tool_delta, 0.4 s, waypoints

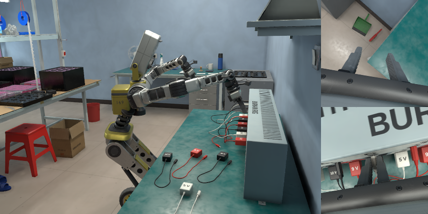R 441 430 1428, 44 88 -14, -30 0 -95, 11. L 265 398 2090, 54 84 10, 19 0 -98, 54. Base. Camera 605, -1 27 96, 100 3 0

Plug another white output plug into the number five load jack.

R513501508500502500489 L501501501500499500500 B500500500
